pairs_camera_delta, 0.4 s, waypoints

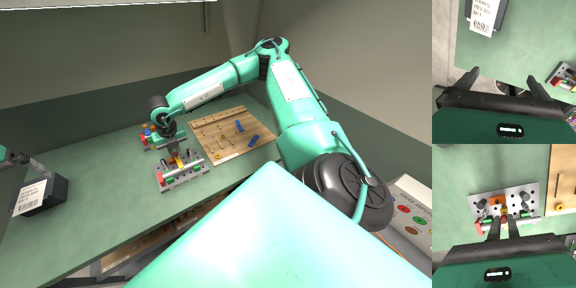R -168 37 594, 0 66 75, 88 -35 31, 16. L -511 111 369, 0 66 75, 77 -48 43, 110. Base. Head -40 48. Camera 1445, 0 -66 -75

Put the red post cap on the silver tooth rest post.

R: position x=+1 y=+1 z=+3 grip=-16 | L: position x=+0 y=+0 z=+0 | base forward=+0 left=+0 turn_left=+0.0
